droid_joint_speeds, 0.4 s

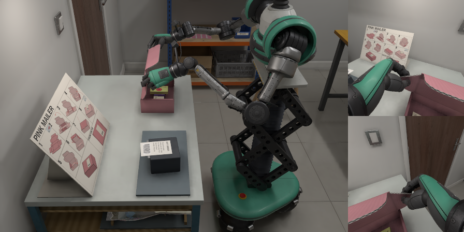R joints 38 40 -41 114 7 -69 105, 592 -143 185, 55 46 -70, 73 -66 15, 0, tips 14 39 124, 23 50 124, 7 55 127, -10 43 56, -22 42 51. L joints 27 30 -24 113 7 -65 86, 594 152 182, 52 -49 -70, -78 -61 -15, 0, tips 14 -42 124, 23 -53 125, 6 -57 126, -10 -42 56, -22 -41 51. Torso joints 306. Base. Camera 480 1403 901, 0 -81 -58, -100 0 0

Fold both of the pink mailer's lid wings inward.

[-0.04, -0.43, -0.18, 0.03, -0.70, -0.75, 0.43, 1.00, 0.000, 0.000, 0.000, 0.000, 0.000, 0.000, 0.000, 0.000, 0.000, 0.000, 0.000, 0.000, 0.000, 0.000, 0.000, -0.08, -0.38, -0.23, 0.10, -0.92, -0.56, 0.56, 1.00, 0.000, 0.003, 0.001, 0.000, 0.000, 0.000, 0.000, 0.000, 0.000, 0.001, -0.003, -0.002, 0.000, 0.000, 0.000, -0.001, 0.000, 0.000, 0.000]
